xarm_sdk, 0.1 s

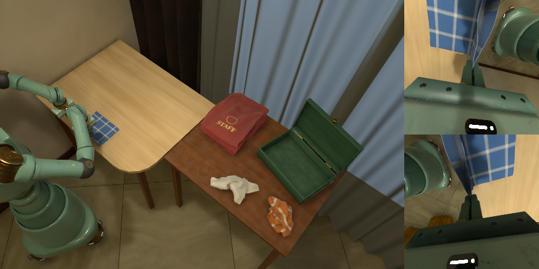R 425 -91 135, 7 1 -100, 100 0 7, 3. L 424 81 133, 7 -1 -100, -100 0 -7, 3. Base. Camera 98 -1140 1615, 41 34 -84, 66 -75 2
right.set_servo_cartesian([425.2, -90.8, 134.6, 176.1, -0.3, 90.3])
right.set_gripper_position(21)
left.set_servo_cartesian([423.6, 80.7, 132.5, -176.1, -0.3, -89.9])
left.set_gripper_position(22)
base.move(0.0, 0.0, 0.0)

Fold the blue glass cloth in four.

left.set_servo_cartesian([424.0, 80.7, 132.1, -176.4, 0.0, -89.9])
base.move(-0.2, 0.0, 0.0)
